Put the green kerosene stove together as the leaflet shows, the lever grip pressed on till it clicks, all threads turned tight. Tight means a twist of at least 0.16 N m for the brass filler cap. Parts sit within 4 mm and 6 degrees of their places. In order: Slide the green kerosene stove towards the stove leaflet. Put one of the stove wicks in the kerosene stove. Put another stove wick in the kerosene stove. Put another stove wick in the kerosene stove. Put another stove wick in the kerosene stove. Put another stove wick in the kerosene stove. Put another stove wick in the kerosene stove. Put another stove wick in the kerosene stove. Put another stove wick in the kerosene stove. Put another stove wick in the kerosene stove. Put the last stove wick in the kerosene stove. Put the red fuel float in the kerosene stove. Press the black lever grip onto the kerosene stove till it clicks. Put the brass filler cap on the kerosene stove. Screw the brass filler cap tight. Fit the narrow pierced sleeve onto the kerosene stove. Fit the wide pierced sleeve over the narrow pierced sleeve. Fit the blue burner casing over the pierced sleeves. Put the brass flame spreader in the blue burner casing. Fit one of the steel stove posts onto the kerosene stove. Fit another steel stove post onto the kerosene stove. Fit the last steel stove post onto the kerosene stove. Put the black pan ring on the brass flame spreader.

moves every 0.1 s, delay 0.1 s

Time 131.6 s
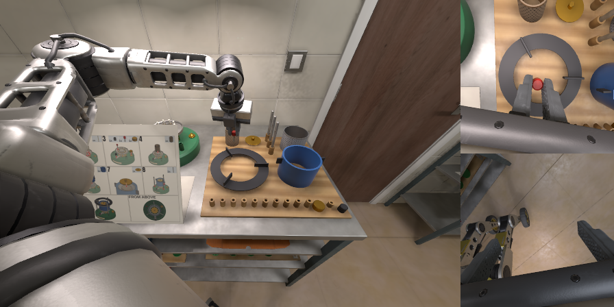C541 R606568222500600500584500446110e604541156 L498573364506594534598500482015e424516329 E533541

L450494527500484501500
L450494526500484501500
L451494526500484500500
L451494527501484500500
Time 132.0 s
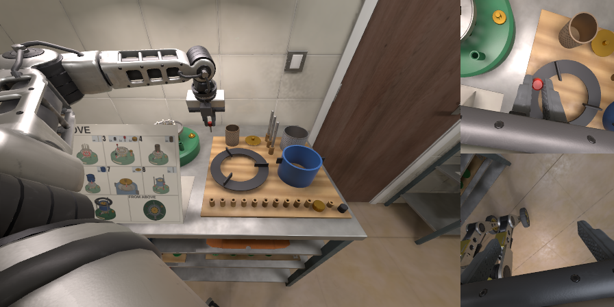C541 R606568222500600500584500446110e604541156 L477570375498594534600500506015e413519324 E533541

L450494527501484501500e487501491
L450494526500485501500
L450494526500484500500
L450494526500484500500
